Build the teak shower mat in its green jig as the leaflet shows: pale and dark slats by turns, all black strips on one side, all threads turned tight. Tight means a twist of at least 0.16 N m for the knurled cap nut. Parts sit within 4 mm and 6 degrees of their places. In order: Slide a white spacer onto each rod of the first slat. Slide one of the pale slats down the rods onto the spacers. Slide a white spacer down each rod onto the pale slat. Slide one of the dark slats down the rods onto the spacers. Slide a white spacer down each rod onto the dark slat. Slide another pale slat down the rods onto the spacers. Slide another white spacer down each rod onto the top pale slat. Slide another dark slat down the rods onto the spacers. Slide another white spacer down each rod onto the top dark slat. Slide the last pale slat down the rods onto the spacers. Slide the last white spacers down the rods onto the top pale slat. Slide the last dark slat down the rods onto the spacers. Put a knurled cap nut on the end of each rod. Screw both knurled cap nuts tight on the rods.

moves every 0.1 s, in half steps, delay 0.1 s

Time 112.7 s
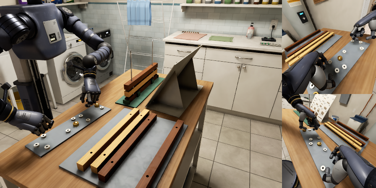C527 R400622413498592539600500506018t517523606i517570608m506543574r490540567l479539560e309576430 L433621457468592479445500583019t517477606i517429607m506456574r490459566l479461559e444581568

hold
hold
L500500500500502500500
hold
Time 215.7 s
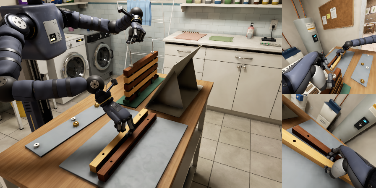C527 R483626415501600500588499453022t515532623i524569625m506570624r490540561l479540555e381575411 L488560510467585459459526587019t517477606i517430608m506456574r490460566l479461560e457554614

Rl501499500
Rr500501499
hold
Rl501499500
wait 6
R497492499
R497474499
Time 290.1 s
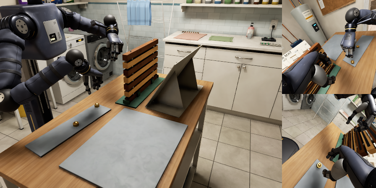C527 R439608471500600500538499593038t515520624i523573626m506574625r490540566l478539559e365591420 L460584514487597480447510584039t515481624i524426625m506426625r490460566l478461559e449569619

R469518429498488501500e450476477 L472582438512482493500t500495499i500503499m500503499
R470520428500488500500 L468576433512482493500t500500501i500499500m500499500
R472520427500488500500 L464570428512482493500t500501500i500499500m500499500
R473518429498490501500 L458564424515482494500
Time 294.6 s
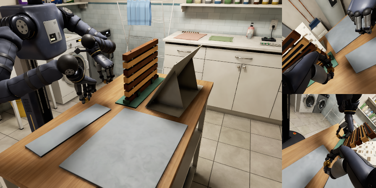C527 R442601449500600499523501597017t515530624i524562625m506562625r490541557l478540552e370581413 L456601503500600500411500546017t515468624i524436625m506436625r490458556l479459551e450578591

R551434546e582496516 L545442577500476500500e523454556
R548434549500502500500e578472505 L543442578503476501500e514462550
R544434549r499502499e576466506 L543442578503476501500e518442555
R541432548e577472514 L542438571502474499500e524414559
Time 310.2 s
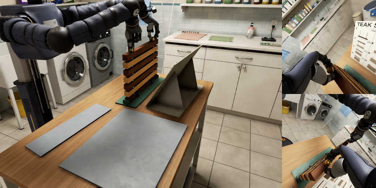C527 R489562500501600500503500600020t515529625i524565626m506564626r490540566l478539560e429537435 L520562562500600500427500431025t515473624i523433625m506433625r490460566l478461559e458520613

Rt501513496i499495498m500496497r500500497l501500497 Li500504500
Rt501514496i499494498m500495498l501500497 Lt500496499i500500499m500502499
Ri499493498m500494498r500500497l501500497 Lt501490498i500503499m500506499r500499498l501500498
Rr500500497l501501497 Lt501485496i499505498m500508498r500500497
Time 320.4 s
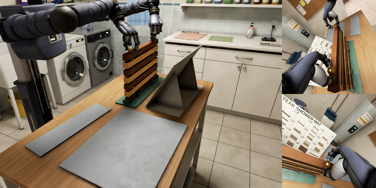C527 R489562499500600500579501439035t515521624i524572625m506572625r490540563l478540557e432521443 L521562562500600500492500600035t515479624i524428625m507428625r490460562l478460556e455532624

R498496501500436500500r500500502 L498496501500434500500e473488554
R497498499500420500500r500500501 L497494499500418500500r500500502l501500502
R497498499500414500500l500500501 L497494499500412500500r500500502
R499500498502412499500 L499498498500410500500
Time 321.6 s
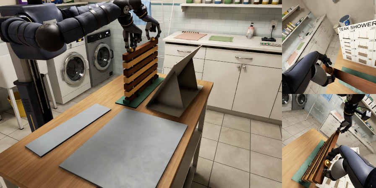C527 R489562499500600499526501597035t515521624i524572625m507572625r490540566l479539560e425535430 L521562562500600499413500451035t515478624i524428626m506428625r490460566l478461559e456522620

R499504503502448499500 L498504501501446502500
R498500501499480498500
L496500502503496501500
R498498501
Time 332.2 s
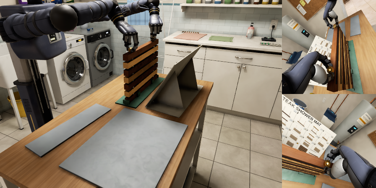C527 R489563500500600500578500437017t515530624i524563626m506562625r490543556l478542551e433520444 L521562563500600500494500600018t516470624i524437625m506437625r490457556l478458551e456532624

Rt502507499i499496499m500497499 Lt499493498i500504499m500502499
Rt499500500i500500501m500500501 Lt501500500i500501500m500501500
Rt500499500i500502500m500502500 Lt500501500i500498500m500499500
Rt500498500i500503500m500503500 Lt500502500i500497500m500497500
Rt500497499i500504499m500504499 Lt500503500i500496500m500496500
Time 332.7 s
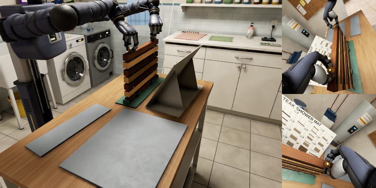C527 R489562500500600500578500437021t514528624i524564626m506563626r490543556l478542551e433519444 L520562563500600500494500600021t516472624i524435625m506436625r490457556l478458551e456532624

Rt501493500i500508500m500508500r500499502l500499501 Lt499506500i500494500m500493500r500501502l500501501
Rt501493500i500506500r500500504l501498505 Li500495500r501503503l501503503
Rt501496500r500499504l500499504 Lr500502506l501502505
Rt500500501r500498506l501498504 Lr500501504
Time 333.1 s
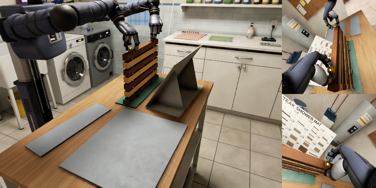C527 R489563500500600500578500437035t515521624i524572626m506571625r490543559l478540553e433519444 L521562563500600500494500600033t515477624i524429625m506429625r490459558l478461553e456532624

Rt500501500r500498505l500499504 Li500499500l500500502
R500498500500484500500r500500503l501499504 L500498500500482500500r500500502l500500502
R500496500500452500500r500500502l500500502e478496462 L500496500500450500500
R499496498500428500500r500500502l500500502 L498496501500426500500r500500502e473490554
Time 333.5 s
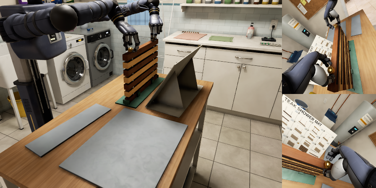C527 R490563500500600500584500446035t515522624i524572626m506572625r490541564l479539558e430519440 L521562563500600500483500599035t515478624i524428625m506428625r490460562l478461557e454532628

R497496499500416500500l500500501 L496494500500414500500r500500502l501500502
R497498499502412499500 L497496499499410498500r500500502
R499500498503410501500 L501498497499410498500r500500502
R501500497503412501500e471520460 L501500497500410500500l500500501
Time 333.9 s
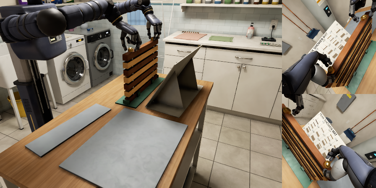C527 R489562500500600499600500507035t515522624i524572626m506572625r490541566l478539559e423524428 L520562563500600501427500568035t515478624i524428625m506428625r490460565l479461559e449528636

R502500499502410499500 L502500499500410500500e510488483
R500498500502408499500 L500500500498408501500
R500498500502408499500 L500502500498406501500
R502500499502408499500 L500498500500404500500e529478438
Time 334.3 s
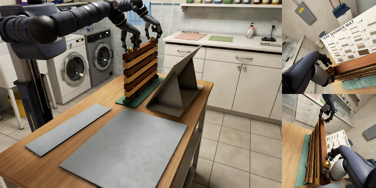C527 R489562500500600499573501569035t515522624i524572626m506572625r490541566l478539559e421529425 L520562563500600499400500505035t515478624i524428625m506428625r490460566l479461560e452525630

R502502499500410500500 L500500500503406501500e529470428
R502502499500414500500 L499502498503412501500
R500504500502426499500 L499504498501424502500
R499504503502458499500 L498504501501456502500
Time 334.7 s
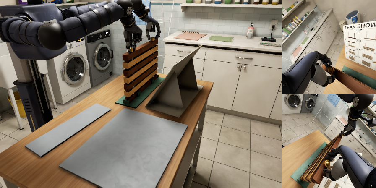C527 R489562500500600500515500599035t515521624i524572626m506572625r490541566l478539559e428534433 L521562562501600500419500441035t515478624i524428625m506428625r490460566l479461560e458522615

hold
hold
R497498499498500501500
hold
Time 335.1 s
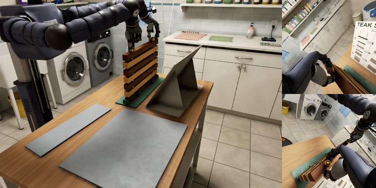C527 R489562500500600500503500600035t515521624i524572626m506572625r490541566l478539559e428534434 L520562563500600500427500432035t515478624i524428625m506428625r490460566l479461560e458522613

hold
Rt500504500i500494500m500495500 Lt500495500i500505500m500504501
Rt500511500m500489500 Lt500492500i500509500m500508501
Ri500494500m500495500 Lt500495499i499503499m500502499
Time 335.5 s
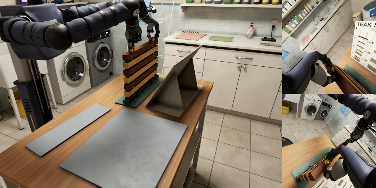C527 R489562500500600500503500600030t515524624i524569626m506569625r490541566l478539559e429534434 L521562563500600500427500432030t515476624i524431626m506430625r490460566l479461560e458522613

Rt500504500i500493499m500494499 Lt500498500i500503500m500503500
Rt500500499i500498499m500498499 Lt500497500i500504500m500505500
Rt501505498i499497499m500495498r500500499l501500499 Li500504500m500504500
Rt501510497i499496499m500495498r500500497l501500497 Lt500499500i500504500m500504500
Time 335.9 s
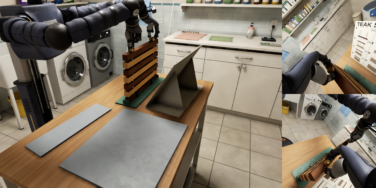C527 R489562500500600500503500600021t515528624i524564625m506564625r490541566l478539559e429534434 L520562563500600500427500432021t515472624i524436626m506436626r490460566l479461560e458522613

Lt500495499i499502499m500502499
Rt501509498r500500497l501500497 Lt501489497i499504498m500504498r500500497l500500498
Rr500500497l501501498 Lt501485496i499506498m500506497l501500497
R500500500500508500500l501501498 L500500500500506500500t501486496r500500497
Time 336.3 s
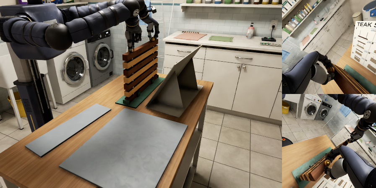C527 R489562500500600500503500600019t515530624i524564625m506563625r490541562l479539556e429534434 L520562563500600500427500432019t515470624i524437625m506437625r490459564l478461558e458522613

R498500501500536500500r500500497l500500498 L500500500500536500500t501486496i499507498r500500497l501499497e490496532
R498500501500566500500 L500500500500568500500m500506498
R498500501500582500500i499496499m500495498r500501497l500500498 L499498503500584500500r500500497l500500498
R498500501500590500500t502511497i499495498m500494498l500501498 L499500503498590501500r500499497l500500498
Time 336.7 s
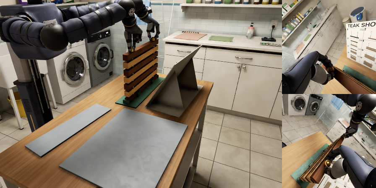C527 R489563500500600500537501593019t515530624i524564625m506563625r490541559l479539554e423533427 L520562563499600501408500461017t515470624i524438625m506437625r490460561l479460555e455523624

R500500500500592500500t502513496i499494498m500493497r500501498e477462475 L500500500498594501500e468514565
R500500500500592500500t502513497m499493498r499501498l500501499 L500500500499594498500r500499497l500499498
R501500502500592500500l500501499e509486511 L500500500499594498500
R501500502500590500500r499501499 L500500500498592501500
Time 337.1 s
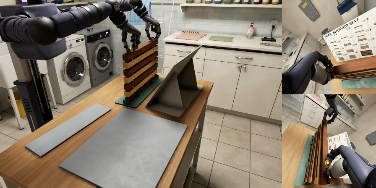C527 R489563500499600499588501548018t515530624i524564625m506563625r490542557l479541552e421527425 L520562563500600501405500531017t516470624i524437625m506437625r490459557l479460553e449526635

R503500501500588500500 L502500499498590501500r500499499l500499499
R503500501500590500500 L502500499498590501500
R501500502500590500500e537470558 L500500500500590500500
R500500500498586501500 L500500500500588500500
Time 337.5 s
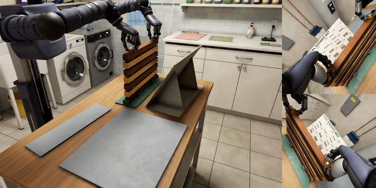C527 R489563500500600500598501481018t514529624i524563625m506562625r490542556l478541551e427522434 L520562563500600500447499584017t516470624i524437625m506437625r490458556l478459551e451531632

R502500499498580501500e535480565 L500500500500582500500
R502500499498554501500 L500500500500556500500
R500500500500522500500 L499500498500524500500
R500500500500506500500
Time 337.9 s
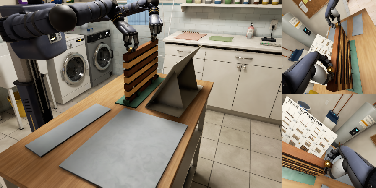C527 R489562500500600500579500438018t514529624i524563625m506562625r490542556l478541551e432519443 L521562563500600500494500600017t516470624i524437625m506437625r490458556l478459551e456532623

hold
R500500500t503513496i499496499 Lt500488496r499499499
Rt502506499i500498500m500497499 Lt500494499i499503500m500503499
Rt500499500i500501500m500501500 Lt500501500i500499500m500499500r500501500
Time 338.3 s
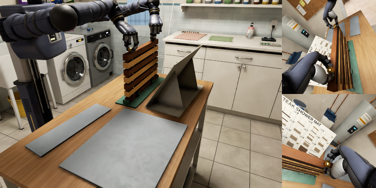C527 R489562500501600500578499437018t514529624i524563625m506562625r490542556l478541551e432520443 L520562563500600500494500600018t515470624i524438625m506437625r490457556l478459551e456532623

Rt500498500i500502500m500502500 Lt500501500i500498500m500498500r501501500
Rt500498500i500503500m500503500 Lt500502500i500497500m500497500
Rt500497500i500504500m500504500 Lt500503500i500496500m500496500
Rt501494500i500506500m500508500r500499502l500499502 Lt500506500i500494500m500493500r500501502l500501501
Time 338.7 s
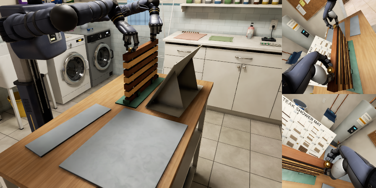C527 R489562500500600500578500437024t514526624i524565625m506565625r490542556l478541551e433520444 L520562563500600500494500600023t515473624i524435625m506434625r491458556l478459551e456532623

Ri500505500r500499504l500499503 Li500494500r499501506l500501503
Rt501498500r501497505l501497504 Lr499501505
Ri500502500m501501500r500499506l501499505 Lm500499500l501501506
Lr500500502
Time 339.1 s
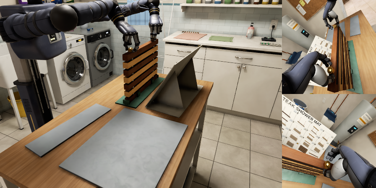C527 R489562500500600500578500437035t515521624i524571625m506572625r490540561l479539555e433520444 L520562563500600500494500600035t515478624i524429625m506428625r490459561l478460554e456532623

R500498500500480500500r500501503l500500503 L500498500500478500500r500500502l501501504
R500496500501448502500r500500502 L501496502500446500500r500500502l500500502
R497496499500426500500r500500502l500500502e466506443 L498496501500424500500r500500502e472486559
R497496499500416500500 L497496499499414498500r500500502l500500501
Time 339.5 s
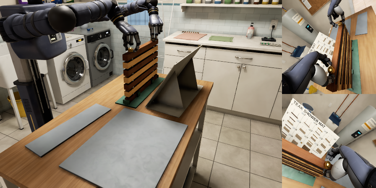C527 R490562500499600500591501460035t515522624i524572625m507572625r490540565l478539559e428520436 L521562563500600501467499595035t515478624i524428625m506428625r490459564l479461559e452531631

R497496499500412500500 L497496499499410498500r500500502
R499500498502410499500 L499498498500410500500
R501502497502412499500 L501500497498410501500
R501500497503412501500e480524473 L502500499498408501500e511492480
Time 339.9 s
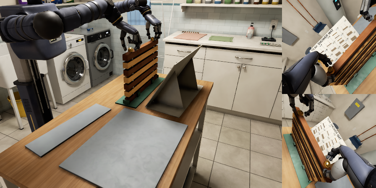C527 R489562500500600499597501525035t515522624i524572625m507572625r490541566l478539560e421526426 L520562563500600501415499553035t515478624i524428625m506428625r490459566l478461560e449526635

R500500500503408501500 L500500500500406500500
R500500500502408499500 L500500500500406500500
R502500499502408499500 L501498497500406500500e530478436
R502500499500410500500 L502502499501406502500e529472428
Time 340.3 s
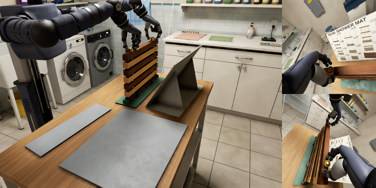C527 R489562500500600499558501581035t515522624i524572625m507572625r490541566l478539560e422532426 L520562563500600499401500485035t515478624i524428625m506428625r490459566l478461560e454524626

R502504499500414500500 L500504500501412502500
R501504502502430499500 L498504501503428501500
R499502503502462499500 L498502501503460501500
hold
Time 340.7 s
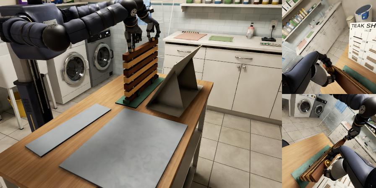C527 R490562500500600501505499600035t515522624i524572625m507572625r490541566l478539560e428535434 L521562563500600500426500433035t515478624i524428625m506428625r490459566l478461560e458522613

R497498499498498501500
R498498501
hold
Rt500506500i500495500m500494500 Lt500494500i500506500m500506500
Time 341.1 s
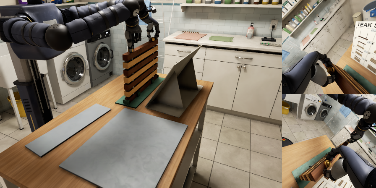C527 R489562500500600500503500600035t515522624i524572625m507572625r490541566l478539560e429535434 L520562563500600500427500432035t515478624i524428625m506428625r490459566l478461560e458522613

Ri500494500
Rt500506499i500498500m500497499r500500499l501500499 Lt500495499i500502499m500503499l500500499
Rt500503500i500497500m500496500r500499500l501500500 Lt500497500i500504500m500504500l501500500
Rt500504500i500496500m500495500 Lt500497500i500504500m500505500
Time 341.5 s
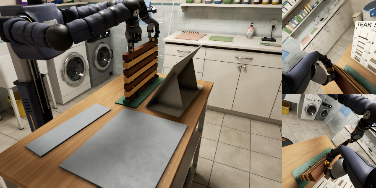C527 R489562500500600500503500600024t515528624i524567625m507567625r490540566l479539559e429535434 L521562563500600500427500432024t515473624i524433625m506433625r490459566l478461559e458522613

Rr500500501 Li500503500
Rt500499500i500495500m499500500 Lt500499500m500501500
Rt500504499i500499500m500497499r500500499 Lt500494498i499502499m500502498r500500499l500500499
Rt501510497i499497499m500495498r500500497l500500498 Lt501488497i499504499m500505498r500500497l500500497
Rt501512497m500494498 Lt501486496i499505499m500506497
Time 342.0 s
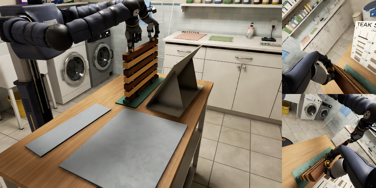C527 R489562500500600500503500600020t515529624i524564626m506564626r490540566l479539560e429535434 L520562563500600500427500432020t515471624i523437625m506436625r490459565l479461559e458522613

R499500498500510500500t501510498m500495498r500500497l501500497 L500500500500508500500t500491497i500503499m500505498r500500497l501500497
R500500500500540500500i499496499m499494498r500500497 L501500502500540500500t500492498r500500497l501499498
R500500500500568500500t501510498i499495499r500500497l501500497e467486455 L500500500500570500500l501499498e478502563
R498500501500584500500t501510497r500500497 L498500501500584500500r500500497l500500498
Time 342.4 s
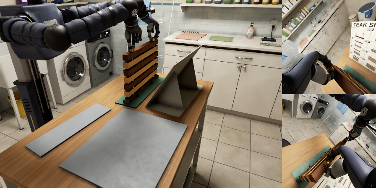C527 R490563500500600500523500597018t515530624i524564625m506563625r490540562l479539556e425534429 L521562562500600500414500448018t516470624i524437624m506436625r490460561l479460555e456522620

R498500501500590500500t501512497m500493498r500500497l500500498 L499500503498592501500t500490497i499504499m500505498l500500498
R500502500500592500500t502513496i499494498m500493497r500501497l500500498 L501500502498596501500t500488497i499505499m500506498r500499497l500500498
R502502499500592500500i499493498l500500498 L502500499500596500500l500499498e475516549
R500500500500590500500t502513496r500501498l500501498e509488511 L500500500500594500500t499488497r500499498
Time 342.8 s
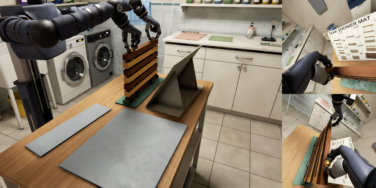C527 R489563500500600499580501561017t515531624i524563625m506563625r490540558l479539553e420527424 L520562563499600501401499515018t517470624i524437625m506436625r490459558l479460553e450526633

R500500500500590500500 L501500502497592499500l500499499
R503500501500590500500r500501499l500501499 L503502501497590499500t498488497r500499499l500499499
R503500501500590500500 L502502499498590501500
R503500501500588500500e537468558 L502502499498590501500
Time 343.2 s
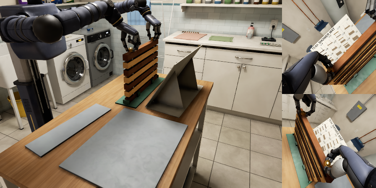C527 R489563500500600500600500497017t514531624i524563625m506563625r490541557l479540552e426525432 L520562563500600501434499575018t517469624i524437625m506436625r490458557l478459551e450531634

R502500499500584500500r499501499l500501499 L502502499498588501500m499507498r499499499
R502500499498578501500e531476561 L500502500500582500500
R500500500498552501500 L500502500500554500500
R500500500498522501500
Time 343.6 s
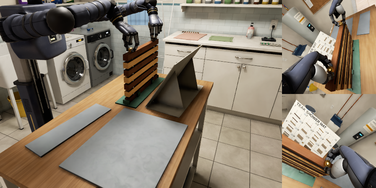C527 R489563500500600500581500441017t514530624i524563625m506563625r490542556l478541551e432520443 L521562563500600500490500600017t516469624i524437625m506436625r490457556l478458551e456533624

hold
R500500500501500502500 Lt498491497m501506498
Rt502512497i499495498m500495498r500501500 Lt498494498i500503499m501504498
Rt501505499i500498499m500498499 Lt499498499i500501499m500502499
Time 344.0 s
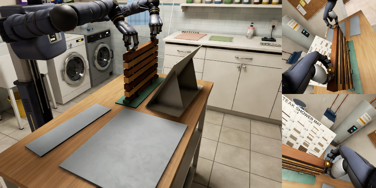C527 R489563500500600500578500437017t514530624i524563625m506563625r490542556l478541551e433520444 L520562563500600500494500600018t516469624i524438625m506436625r490457556l478458551e456533623

Rt500499500i500501500m500501500r500499500 Lt501500500i500499500m499500500
Rt500498500i500502500m500502500r500499500 L500500500t500501500i500498500m499498500
Rt500497500i500503500m500503500 Lt500502500i500497500m500497500
Rt500497500i500504500m500504500 Lt500504500i500496500m500496500
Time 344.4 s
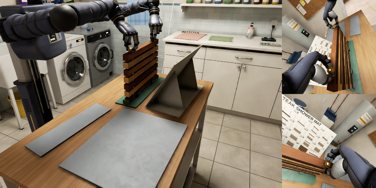C527 R489563500500600500578500437022t514527624i524565625m506565625r490542556l478541551e433520444 L520562563500600500494500600022t516472624i524436625m505434625r490457556l478458551e456533623

Rt501494500i500506500m500507500r500500503l500499503 Lt500507500i500494500m500494500r500500503l500501501
Rt501494500r500499503 Li500495501r500501504l501502505
Rt501497500i500503500r500499507l501498506 Lt499503500i500496501m501497500r501503505l500501504
Rl500500504 Lr500502505l500501503
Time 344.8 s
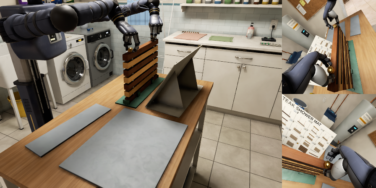C527 R489563500500600500578500437035t515521624i524571625m506571625r490541560l478540554e433520444 L521563563500600500494500600034t516478624i524429625m506428625r490459560l478460555e456533623

R498500501500498500500l500500503 Lr500500504l500500502
R500498500500474500500m501500500r500500502l500500502 L500498500500474500500r500499503
R500496500500442500500r500500502 L500496500500440500500r500500502l501500502e476492551
R497496499500422500500r500500502 L498496501500420500500r500500502
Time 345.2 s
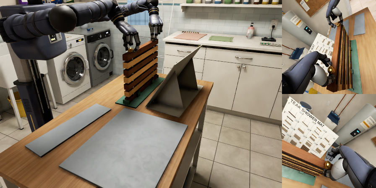C527 R490562500499600500590500456035t515522624i524571625m506572625r490540565l478540558e430520439 L521562563500600501472499596035t515478624i524429626m506428625r490459564l478460557e453532629

R497496497502414499500l501500501 L497496499499414498500l500500502
R499498498502412499500 L497498497499410498500r500500501
R499500498502412499500 L499498498500410500500
R502502499502412499500 L502500499498410501500l501501501
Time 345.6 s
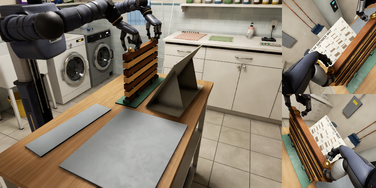C527 R489562500500600499598501520035t515522624i524571625m507572625r490541566l479540559e423525427 L520562563500600501418499558035t515478624i524429626m506428625r490459566l478460559e449528636

R502500499502410499500e482522477 L502500499498408501500e512490478
R500500500500408500500 L500500500500406500500
R499498498500408500500 L500498500500406500500
R502500499503408501500 L501498497500406500500e528474437
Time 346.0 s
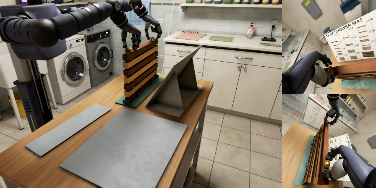C527 R489562500500600499562501578035t515522624i524571625m507572625r490541566l479540559e421531425 L520562563500600499400500491035t515478624i524429626m506428625r490459566l479461560e453525629

R502502499503410501500 L501502497501408502500
R500504500500416500500 L500504500503412501500e527484424
R501504502500436500500 L498504501503432501500
R501500502502468499500 L498502501501468502500
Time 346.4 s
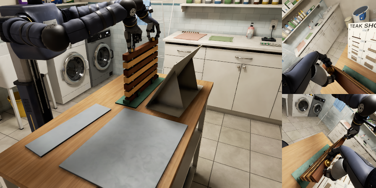C527 R490563500500600500507500600035t515522624i524571625m507572625r490541566l479540559e428535434 L521562562501600500425500434035t515478624i524429626m506428625r490459566l479461560e458522614

L498502501501492502500
hold
hold
R500500500
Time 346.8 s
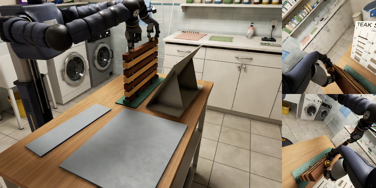C527 R489562500500600500503500600035t515522624i524571625m507572625r490541566l479540559e429535434 L521562563500600500427500432035t515478624i524429626m506428625r490459566l479461560e458522613

Rt500503500i500497500m500497500 Lt500497500i500504500m500503500
Rt500511500i500490500m500489500 Lt500489500i500506500m500511500
Rt500504500i499499500m500499500 Li500506500
Ri500499500m500499500 Lt500496500i500506500m500505500
